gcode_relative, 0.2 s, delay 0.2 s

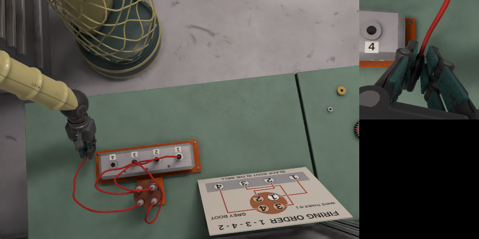R 455 -717 109, 21 -50 -84, -94 -33 -4, 16. Camera 779 -643 1175, -8 16 -98, 89 45 0

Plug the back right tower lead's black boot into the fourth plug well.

G91 G1 X10.8 Y1.2 Z9.7 A-8.0 B-1.4 C-1.9 S0.0
